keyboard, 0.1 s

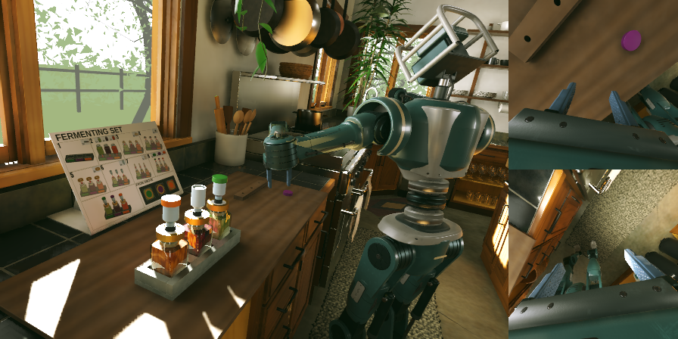R 626 223 1417, 0 100 0, 90 0 43, 110. L 137 381 1147, 14 99 6, 97 -15 17, 62. Base. Camera 476, 3 28 96, 99 -11 0

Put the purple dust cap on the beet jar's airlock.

L> d6 f2 w7 i1 l1
